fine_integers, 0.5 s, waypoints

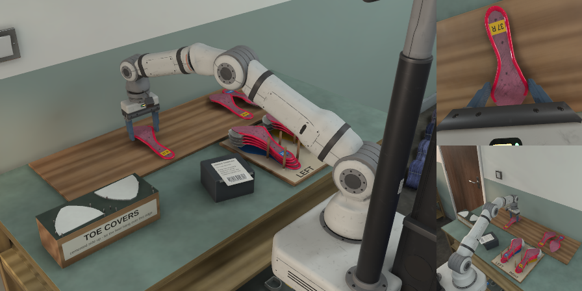R 763 144 45, -2 -5 -100, 14 99 -5, 78. Base. Camera -419 921 833, 63 -59 -51, -68 -73 1
76292,14367,4543,-2141,-31144,772,7841,0,0,0

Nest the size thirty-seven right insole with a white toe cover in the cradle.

72563,19298,12429,7314,-30965,437,7759,8,0,0
